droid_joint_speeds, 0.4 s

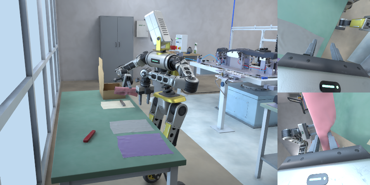R joints 41 52 -63 134 -116 33 -102, 337 3 161, 23 88 -42, 1 -43 -90, 28. L joints 53 62 -54 124 84 -96 -39, 348 226 118, -4 -14 -99, -99 10 2, 46. Torso joints 454. Base. Camera 1180 1539 580, -50 -83 -25, -86 51 2

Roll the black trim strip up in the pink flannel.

[0.24, -0.25, -0.11, -0.11, -0.16, 0.65, 0.19, 0.81, 0.00, 0.00, 0.00, 0.00, 0.00, 0.00, 0.00, 0.58, 0.000, 0.000, 0.000, 0.000]
